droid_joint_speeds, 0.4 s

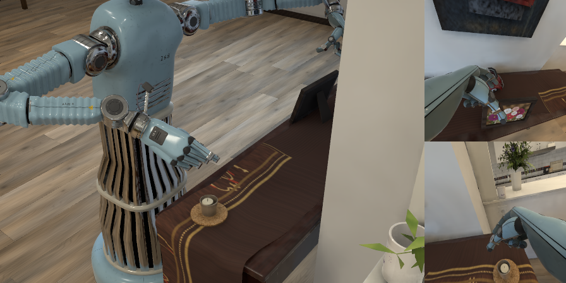R joints 0 89 -3 138 34 -29 113, 489 -190 195, 13 76 -64, 98 -18 0, 13, tips 17 63 127, 16 116 128, 7 69 82, -9 63 72, -20 61 62. L joints 12 86 8 58 127 -83 -10, 456 517 204, -27 -68 -68, -95 9 28, 92, tips 16 -35 127, 26 -144 128, 7 -143 128, -9 -63 73, -20 -60 63. Torso joints 317. Camera 1172 -971 875, -55 65 -53, 77 64 -2

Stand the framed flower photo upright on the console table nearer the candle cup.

[0.00, 0.00, 0.00, 0.00, 0.00, 0.00, 0.00, 0.87, 0.000, 0.000, 0.000, 0.000, 0.000, 0.000, 0.000, 0.000, 0.000, 0.000, 0.000, 0.000, 0.000, 0.000, 0.000, 0.00, 0.00, 0.00, 0.00, 0.00, 0.00, 0.00, 0.00, 0.000, 0.021, -0.004, 0.000, -0.019, 0.000, -0.003, -0.025, 0.000, -0.005, -0.219, 0.108, -0.027, -0.228, 0.103, 0.000]
